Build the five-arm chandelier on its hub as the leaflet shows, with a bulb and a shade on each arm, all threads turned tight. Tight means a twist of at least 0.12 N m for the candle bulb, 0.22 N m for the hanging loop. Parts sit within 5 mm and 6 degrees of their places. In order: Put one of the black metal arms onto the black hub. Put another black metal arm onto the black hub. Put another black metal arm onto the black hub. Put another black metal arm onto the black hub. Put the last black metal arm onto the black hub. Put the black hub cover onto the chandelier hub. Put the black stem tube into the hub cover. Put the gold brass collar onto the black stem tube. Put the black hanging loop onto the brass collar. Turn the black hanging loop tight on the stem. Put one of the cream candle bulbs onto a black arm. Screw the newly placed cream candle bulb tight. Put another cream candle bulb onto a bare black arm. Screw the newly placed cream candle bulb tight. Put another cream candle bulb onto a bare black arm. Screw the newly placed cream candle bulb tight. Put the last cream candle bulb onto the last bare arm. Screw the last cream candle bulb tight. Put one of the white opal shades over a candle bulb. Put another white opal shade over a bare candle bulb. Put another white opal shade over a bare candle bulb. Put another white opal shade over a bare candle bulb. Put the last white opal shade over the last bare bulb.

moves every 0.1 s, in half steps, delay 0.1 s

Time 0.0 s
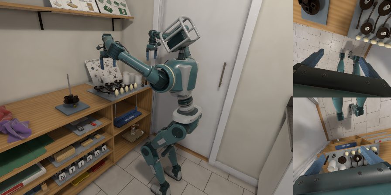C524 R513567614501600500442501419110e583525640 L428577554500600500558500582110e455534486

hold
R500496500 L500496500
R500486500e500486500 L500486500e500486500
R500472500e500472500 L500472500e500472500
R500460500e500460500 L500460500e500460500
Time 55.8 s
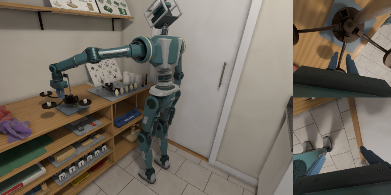C524 R576738637500600500567500574110e585608638 L351618510499600501594501467025e421540493

L505366507500502500500
L513370515500508500500
L524378534499516497500
L535394555499526497500
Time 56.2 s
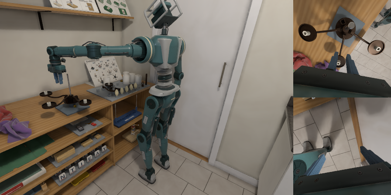C524 R576738637500600500567500574110e585608638 L352590512498600501593502463025e424534488

L551424583498536499500
L565456600500544500500
L570490607500548500500
L569516609501550498500e494492513
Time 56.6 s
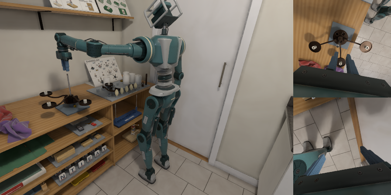C524 R576738637500600500567500574110e585608638 L363576530498600501580502440025e424532487

L569538609499552497500
L567550608501550498500
L566558603500548500500
L565560600500548500500
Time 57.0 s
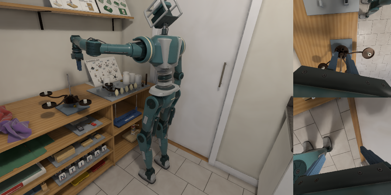C524 R576738637500600500567500574110e585608638 L377584553499600500553501415025e421532493

L566562603501548498500
L564560602501546498500
L565560600500546500500e474506572
L565562600500548500500e477508580
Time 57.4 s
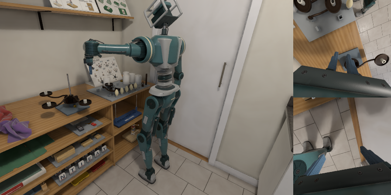C524 R576738637500600500567500574110e585608638 L391597574499600500520500402025e415533506

L565560600500548500500e479514588
L565560600500548500500e484520592
L565560600502546501500e492524598
L563560599502546501500e498530599
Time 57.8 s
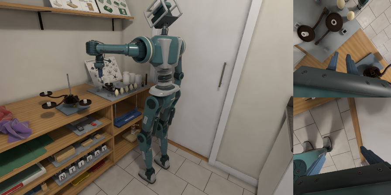C524 R576738637500600500567500574110e585608638 L405610596499600500485500401025e412537527

L563560599501546498500e507532605
L561560599501546498500e515534603
L556560590502542501500e522534597
L549560577502536501500
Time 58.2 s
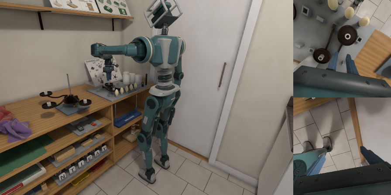C524 R576738637500600500567500574110e585608639 L418623617500600500453500412025e415545549

L533548552502524501500
L516534526502512501500
L505518509502504501500
L501508503
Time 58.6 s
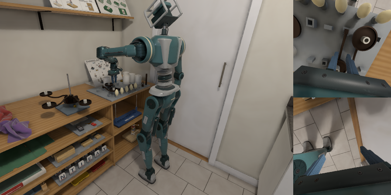C524 R576738637500600500567500574110e585608639 L424632626500600500440500420025e418549557

L499502502500500500500
hold
hold
L504508495
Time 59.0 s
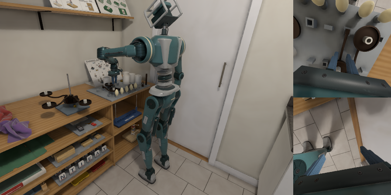C524 R576738637500600500567500574110e585608638 L424633626500600500440500420025e418550557

L510518489
L517534484
L519546483
L512556488498500499500
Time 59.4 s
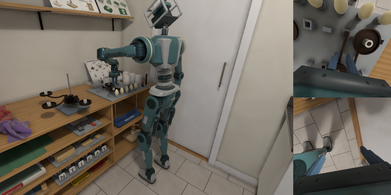C524 R576738637500600500567500574110e585608639 L426638624500600500440500420025e418553556

L504556495
L500548500
L502532501
L500514500
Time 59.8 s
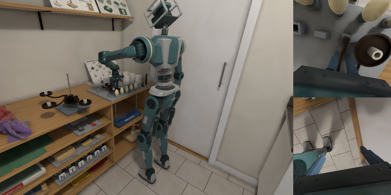C524 R576738637500600500567500574110e585608639 L427648623500600500440500420025e421558558

hold
hold
L500500500500500500475
hold
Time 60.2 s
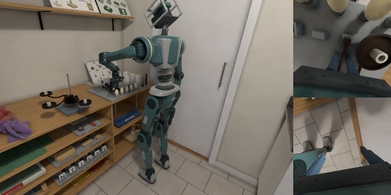C524 R576738637500600500567500574110e585608639 L427650623500600500440500420024e421559558

hold
hold
hold
hold
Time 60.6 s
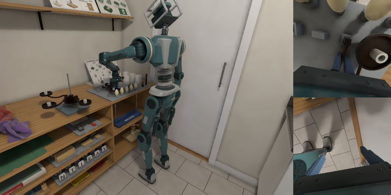C524 R576738637500600500567500574110e585608639 L427650623500600500440500420010e421559558

L499484502
L500464500
L500430500
L495406496502504501500
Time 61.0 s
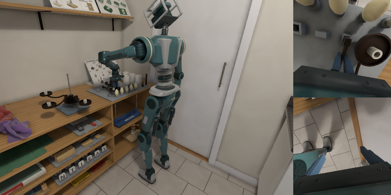C524 R576738637500600500567500574110e585608639 L428642623500600500440500420010e419555556

L478392481500512500500
L458396459500520500500
L434420439500524500500
L420448423500524500500e480460417
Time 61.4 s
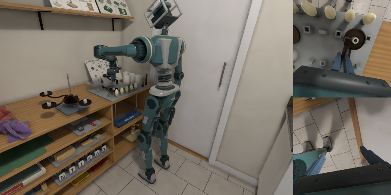C524 R576738637500600500567500574110e585608638 L420622615500600500430500428010e414543545

L409470413500520500500
L405484412500518500500
L403492411499518502500
L403492411499518502500
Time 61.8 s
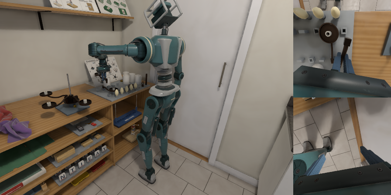C524 R576738637500600500567500574110e585608639 L400617596500600500420500439010e412540527

L405492412500518500500
L405492412502520501500
L405494412502520501500
L405494412501518503500e507494463
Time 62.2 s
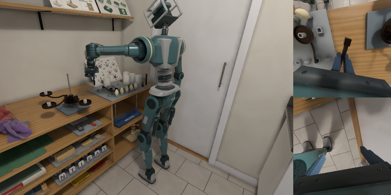C524 R576738637500600500567500574110e585608639 L380616578501600500413501451010e413540514

L404494409499518502500
L405492412501520503500
L410500416502520501500
L417506424502518501500
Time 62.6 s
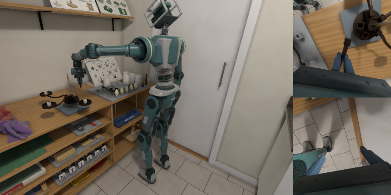C524 R576738637500600500567500574110e585608638 L360615558500600501407501464010e414540511

L442520445499514502500
L466528470499510502500
L486534489499506502500
L495530497
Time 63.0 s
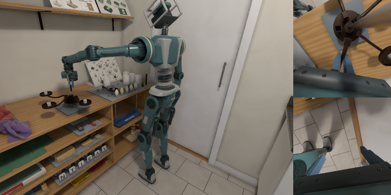C524 R576738637500600500567500574110e585608638 L352621550500600500404500471010e413544515

L500518500
L502508501
hold
L499500502
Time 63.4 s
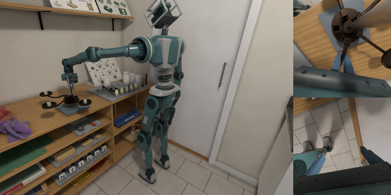C524 R576738637500600500567500574110e585608638 L352623550500600500404500471010e414545515

L499500502
hold
L500500500502500501500
L499502502
L498506504
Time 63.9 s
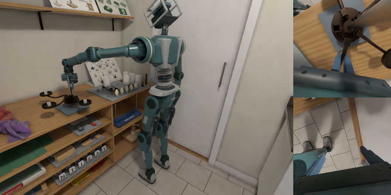C524 R576738637500600500567500574110e585608638 L352624550500600500404500471010e414545515

L499510506
L500510504
L500510500
L500510500
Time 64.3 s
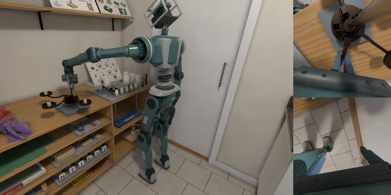C524 R576738637500600500567500574110e585608638 L351626551500600500404500471010e413547517

L500512500
L499510502
L500510500
L500510500
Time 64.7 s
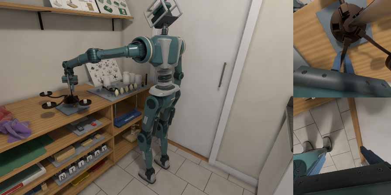C524 R576738637500600500567500574110e585608638 L351628551500600500404500471010e413548518

L500512500
L500510500
L500510500
L500510500
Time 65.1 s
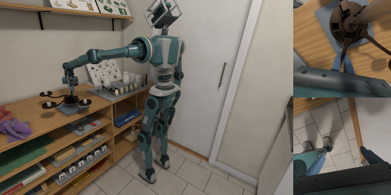C524 R576738637500600500567500574110e585608638 L351631551500600500404500471010e414549519

L502512501
L500512500
L499510502
L499510502
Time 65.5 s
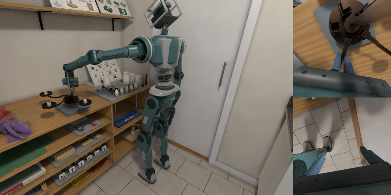C524 R576738637500600500567500574110e585608638 L351633551500600500404500471010e414551520

L500510500
L500512500
L500508500
L500508500
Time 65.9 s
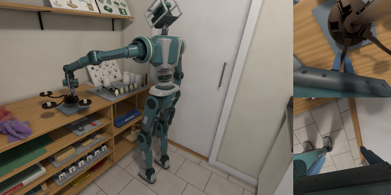C524 R576738637500600500567500574110e585608638 L351635551500600500404500471010e414552521

L500500500
hold
hold
hold
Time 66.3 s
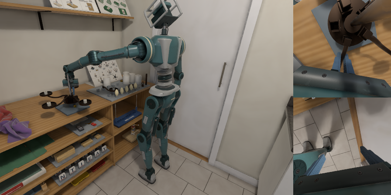C524 R576738637500600500567500574110e585608638 L351635551500600500404500471010e414552521

hold
hold
L500502500500500500515
hold
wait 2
